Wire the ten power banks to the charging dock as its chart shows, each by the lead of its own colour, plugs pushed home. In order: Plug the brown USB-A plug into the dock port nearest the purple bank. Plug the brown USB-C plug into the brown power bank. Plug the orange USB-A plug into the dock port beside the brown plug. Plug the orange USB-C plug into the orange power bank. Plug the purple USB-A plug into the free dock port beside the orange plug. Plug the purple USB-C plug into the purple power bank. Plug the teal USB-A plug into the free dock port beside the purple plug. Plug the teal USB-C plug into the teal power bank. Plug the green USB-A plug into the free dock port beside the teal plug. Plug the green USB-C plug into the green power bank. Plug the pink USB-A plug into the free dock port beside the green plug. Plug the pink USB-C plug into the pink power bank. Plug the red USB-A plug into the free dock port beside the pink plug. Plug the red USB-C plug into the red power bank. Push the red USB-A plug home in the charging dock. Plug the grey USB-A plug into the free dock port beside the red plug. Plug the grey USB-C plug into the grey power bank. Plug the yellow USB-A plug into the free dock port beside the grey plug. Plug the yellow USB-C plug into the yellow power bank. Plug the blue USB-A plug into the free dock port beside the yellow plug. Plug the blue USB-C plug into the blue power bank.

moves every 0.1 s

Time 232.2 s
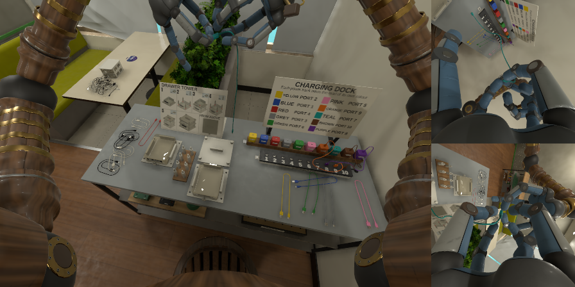C554 R502546376415552499460436565041t500471679i530500679m500532679r470500679e631570325 L494552376571570500501499600009t500513663i616500677m500485663r377500674e376570335 E500554

R492510498502498509500t500505500i495500500m500495500r505500500
R496505499501499505500t500505500i495500500m500495500r505500500
Rt500505500i495500500m500495500r505500500
Rt500505500i495500500m500495500r505500500
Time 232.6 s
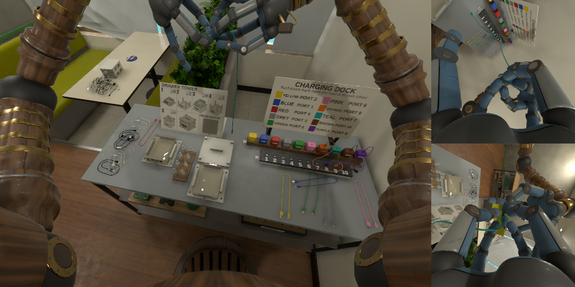C554 R500549376409542497466430563028t500478679i524500679m500525679r476500679e630579324 L494552376571570500501499600009t500513663i616500677m501485663r377500674e376570335 E500554

Rt500505500i495500500m500495500r506500500
Rt500505500i494500500m500495500r506500500
Rt500505500i494500500m500495500r506500500
Rt500505500i494500500m500494500r506500500
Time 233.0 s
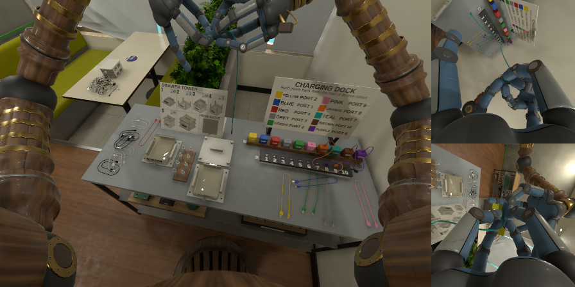C554 R500549376409542497466431563018t500483679i518500679m500521680r482500679e630579324 L494552376571570500501499600009t500513663i616500677m500485663r377500674e376570335 E500554

R499499498t500500499i494500499m500494499r506500499
Rt500499499i499500499m500493499r502500499
Rm500493499 Lt500495497m500509494
Rm500494500 Lt500496497m500508494
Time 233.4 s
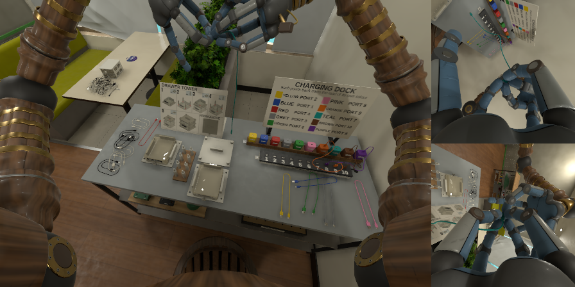C554 R500549376409542497466431563013t500483679i517500680m500515680r484500680e630579324 L494552376571570500501499600009t500513663i616500677m500485663r377500674e376570335 E500554

R499500498t500502499i495500498m500497498r505501498
Rt500505498i491500496m500494496r509501496 Lt500495496m501510493
Lt500494496m501511492
Ri493500497 Lt500493495m500512491
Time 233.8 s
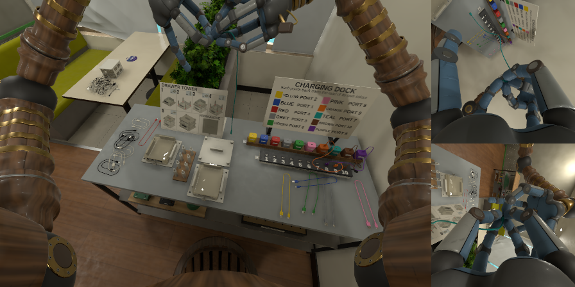C554 R500549376409542497466430563011t500484679i516500679m500514679r485499680e630579324 L494552376571570500501499600009t500513663i616500677m501485663r377500674e376570335 E500554

Ri493499497 Lt500494496m500510493r495500497
L499499498t500498499m500504498r498500499
L496499498t500501500m500499500r499500500
L489499498t500502500r501500501
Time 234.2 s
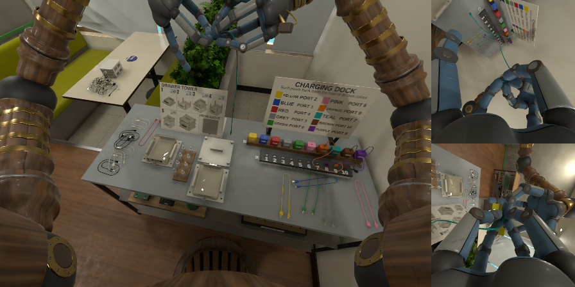C554 R500549376409542497466431563011t500484679i516500679m500514679r485499680e630579324 L494552376571570500501499600009t500513664i616500677m500485664r375500674e376571335 E500554

Ri494499497m499495497r507500496 L482498499t500503500m500497500
L476494505t500506500i509500496m500495500r494500496e491500494
L472489511t500510500i517500491m500490500r492500495e492494495
Rr507501497 L475487512t500513500i521500487m500487500r485500489e495493497
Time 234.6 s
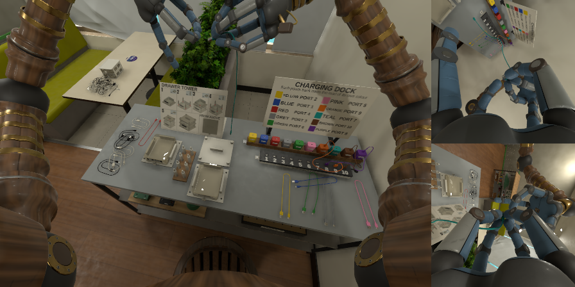C554 R500549376409542497466431563011t500484679i516500679m500514679r485499679e630579325 L484550379571570500501499600020t500520663i624500674m500480663r374500673e372570332 E500554

L481489510i517500488r489500492e498494499
L490493506t500505499i514500489r485500488e501496501
Li509500492r486500489e503499502
Li506500495
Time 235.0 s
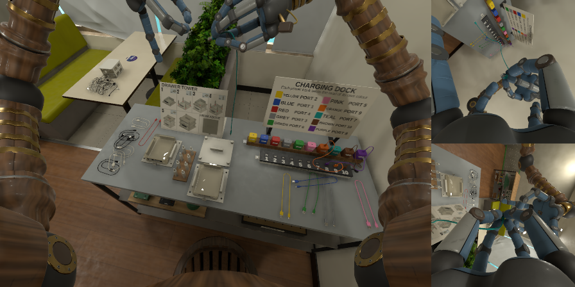C554 R500549376409542497465431563011t500484679i516500679m500514679r485500680e630579324 L479547382572570500501499600040t500529663i643500660m500470663r362500664e371568332 E500554

Lr492500493
hold
hold
hold
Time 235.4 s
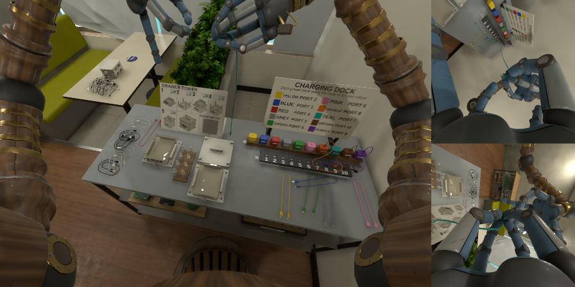C554 R500550376409542497466431563011t500484679i516500679m500514679r485500680e630580324 L479548382571570500501499600040t500529662i646500658m500470663r356500659e371569332 E500554

Ri494498497m499496497 L498506501496498498500
L496514504491495496500
R500499499500501499500 L491525509484491494500e496525495
R500499500499503498500 L488533512477488492500e495533492
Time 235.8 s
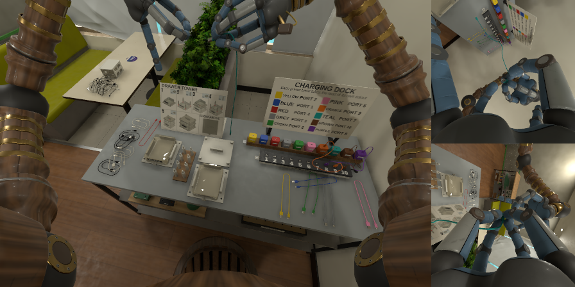C554 R500550376410542497465431563012t500484679i516500679m500515679r485500680e630579325 L478552384574567497496509600040t500529662i646500658m500470663r356500659e370575330 E500554

R502499501496509495500 L488537512474487491500e496539490
R504498502494515492500 L489538511473487491500e499539490
R507497503492522490500 L491538509473487492500e500537490
R509496503491526489500t500505497r508500496 L493537507472488493500e501534489
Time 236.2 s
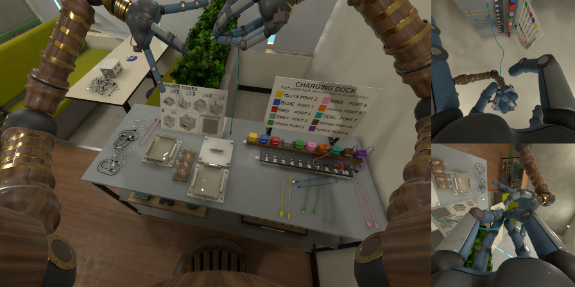C554 R502549379416553512474441576012t500484679i516500679m500515678r485500680e636565320 L473569390585552488479553582040t500529662i646500658m500470663r356500659e368592325 E500554

R509496504492528489500m498495498 L494537505472489494500e503532490
R508496505492529490500 L494537505472489495500e504530490
R507497506493530491500 L495538505471490495500e504529490
R507497506495530492500 L497537503471491495500e504527489
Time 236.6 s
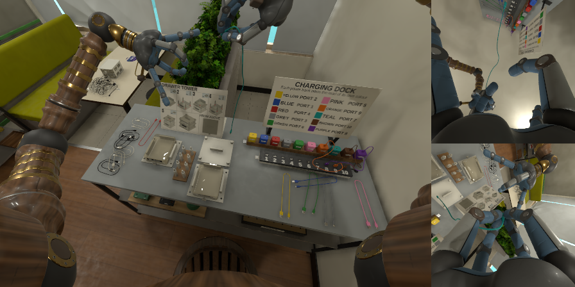C554 R506548383436567537502453588011t500484679i516500679m500515679r485500680e639536312 L471585393591537482474584547040t500529662i646500658m500470663r356500659e368606320 E500554

R507497506496531494500e485448491 L498537501470491496500e505527489
R507497505498531495500e480472507 L500536499470491496500e505526488
R507498506499531496500e475490521 L502537498470492496500e506526487
R507498507501532497500e471499529 L503537497470493497500e507525487
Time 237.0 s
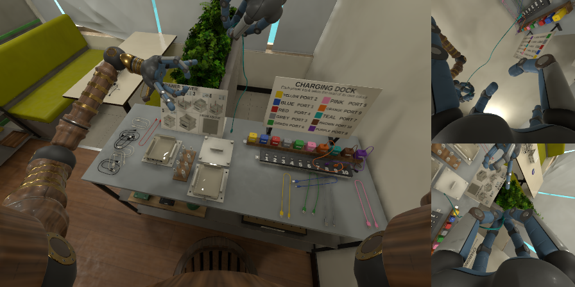C554 R510548386460573556534455583011t500484679i516500679m500515679r485500680e632520313 L471599393595524481477597506040t500529662i646500658m500470663r356500659e370618313 E500554

R507498507503532498500e467506533 L504537496470494497500e507525486
R505498505503529499500e466503530 L505536494470494496500e507525485
R503499503503522499500e471502524 L506536491470495496500e508525483
R503499501503515499500e478506520 L507536489470495496500e509525482
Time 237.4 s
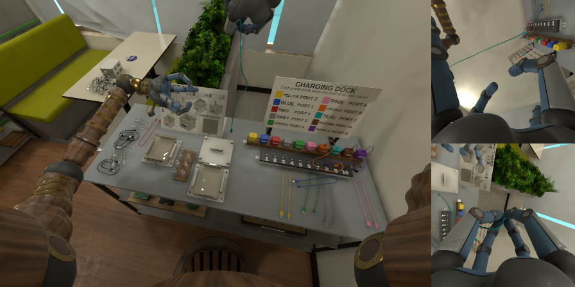C554 R513547390491571570567452557011t500484679i516500679m500515679r485500680e620521324 L473617391598508483485588454040t500529662i646500658m500470663r356500659e372630305 E500554

R503500499501508499500 L510536488470496496500e510525482
L511536487470497496500e510524482
L513537486470497496500e512525480
L514537485470497495500e513525477
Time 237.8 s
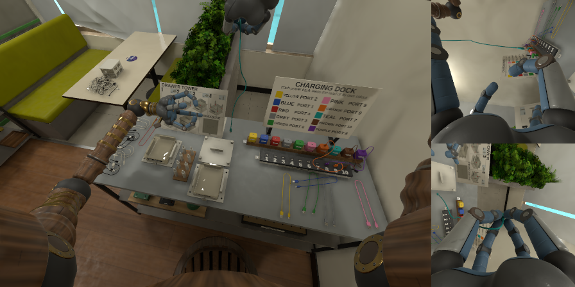C554 R514547391497570571570451552011t500484679i516500679m500515679r485500680e617522327 L477633386599494488493558419040t500529662i646500658m500470663r356500659e376641295 E500554

L515537482470498494500e515526476
L516537481470499494500e516525475
L519536481472499494500e517523477
L523531482476499494500e518520481
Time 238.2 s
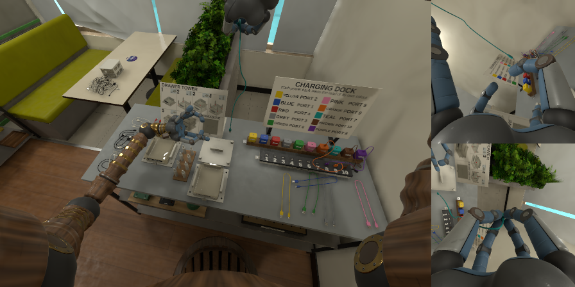C554 R514547391497571571570451552011t500484679i516500679m500515679r485500680e617522327 L484649379598481496499516401040t500529662i646500658m500470663r356500659e383653283 E500554

L529523487485500496500e519515491
L532515493492500498500e517509501
L527508497
L518503498
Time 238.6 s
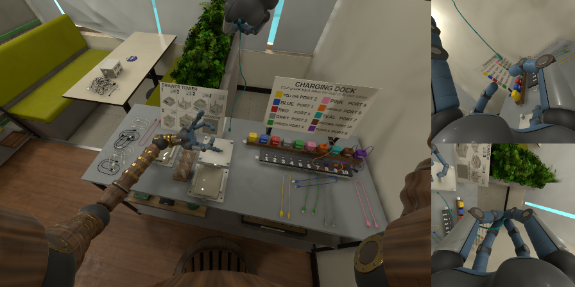C554 R514547391497571571570451552011t500484679i516500679m500515679r485500680e616522327 L497657376597476500500500400040t500529662i646500658m500470663r356500659e390658280 E500554

L509501499
hold
Rm498496498r508499495
hold
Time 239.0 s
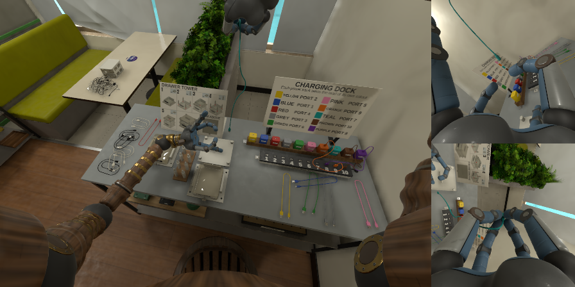C554 R514547391497571571570451552011t500484679i516500679m500515679r485500680e616522327 L499657376597476500500500400040t500529662i646500658m500470663r356500659e391658280 E500554

hold
hold
hold
L500499498
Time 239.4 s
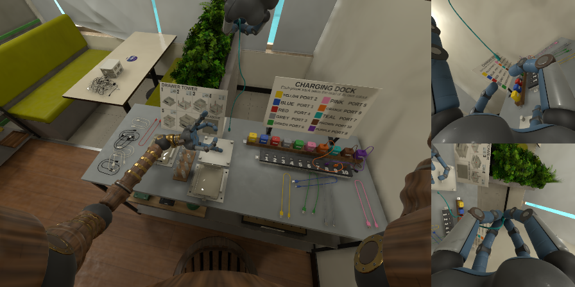C554 R514547391497571571570451552011t500484678i516500679m500515679r485499679e616522327 L499657376597476500500500400040t500529662i646500658m500470663r356500659e391658280 E500554

hold
L502498498500501500500t500498500m500503499
L509494499501506501500t500495500m500506499
L518489500502512502500
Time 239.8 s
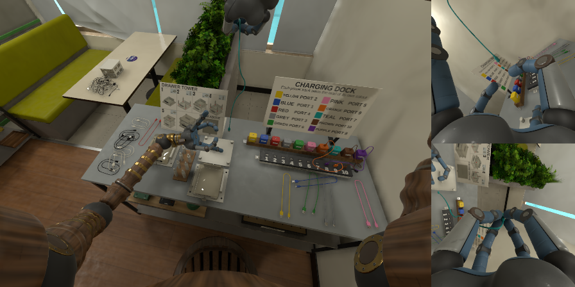C554 R514547391497571571570451552011t500484678i516500679m500515679r485499679e616522327 L500656376597477496496501400036t500527662i646500658m500472663r356500659e391657284 E500554

L528485499503514503500t500496500m500505500e506476549
L532485498503513503500t500496500m500505500e509477545
L526489496502508502500t500496500
L518494494t500496500m500505500
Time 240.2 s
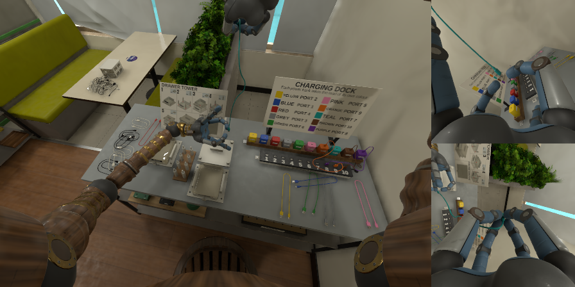C554 R514548391497571571570451552011t500484678i516500679m500515679r485499679e616522326 L512651375596481477478504403024t500522662i646500658m500478663r356500659e394649300 E500554

L508497496t500496500m500505500
Lt500496500m500505500
L499499499t500496500m500505500
Lt500496500m500505500
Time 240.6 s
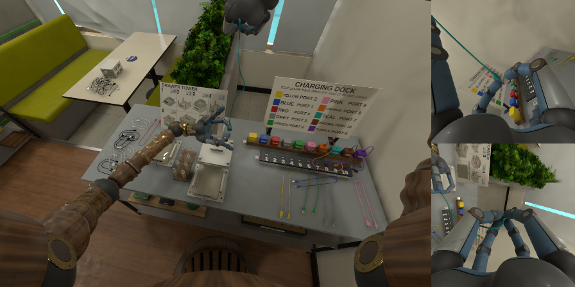C554 R514547391497570571570451552011t500484678i516500679m500515679r485499679e616522327 L514650374596481478478504403014t500517662i646500658m500484663r356500659e395649300 E500554

Lt500496500m500505500
Lt500496501m500505500
Lt500496501m500505500
Lt500495500m500505500
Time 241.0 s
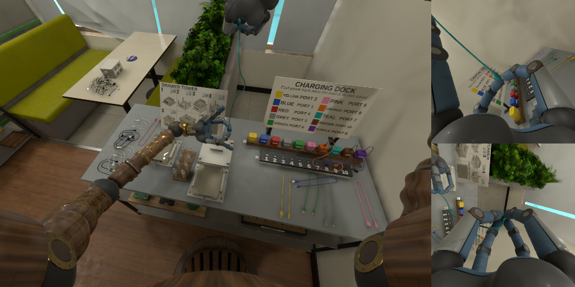C554 R514547391497571571570451552011t500484678i516500679m500515679r485499679e616522327 L514651374596481478478504402003t500512663i646500658m500489663r356500659e395649300 E500554

Lt500495500m500505500
Rr507500497 Lt500498498m500504497
Lt500494494i497500502m500511490r501500501
Lt500490490i493500506m500517484r505500504
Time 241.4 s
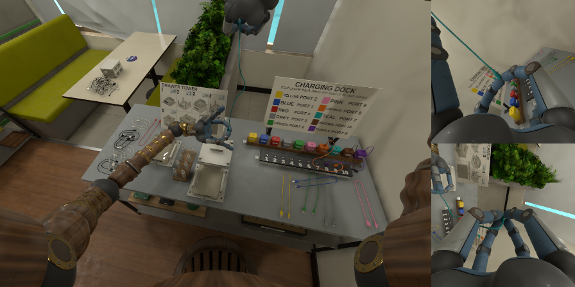C554 R514547391497571571570451552011t500484678i516500679m500515679r485499679e616522327 L514651374596481478478504402000t500510663i645500659m500492663r356500660e395649300 E500554

Lt500488490i492500506m500518484r509500507
Li492500506r509500507
R501500498 Li492500506m499517487r508500506
R506507500498500501500 Li492500505r508500505
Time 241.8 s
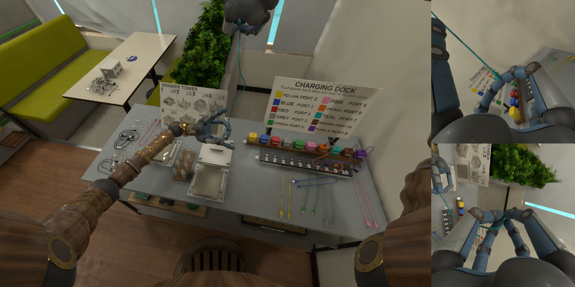C554 R514547391497571571570451552011t500484678i516500679m500515679r485499680e617522327 L514651374596481478478504402000t500509662i635500666m501493661r366500667e395649300 E500554

R514517503496499502500 L501499498i492500505r508500505
R527531506492498503500 L507499497i492500505r507500504
R539542508489498505500 L515499495500499501500i492500505r508500504
R545548508488498505500e536548485 L528499491500499502500i491500505r507500504e507501503
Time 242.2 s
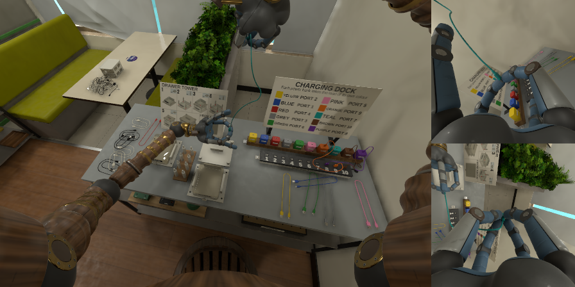C554 R525561393492578562571461558011t500484678i516500679m500515679r485499680e627536324 L518650373596482478479504402000t500509662i626500672m500493661r375500673e396650300 E500554

R546549507488498505500e534546481 L537499488500499503500i492500504r506500503e510501505
R545549504488498504500e530544480 L541499486500498503500i494500503r506500503e513502505
R544550503488499503500e526543479 L542499485500498503500i495500502r504500502e514502505
R544550501489499502500e523540478 L542498485500498503500e515502507
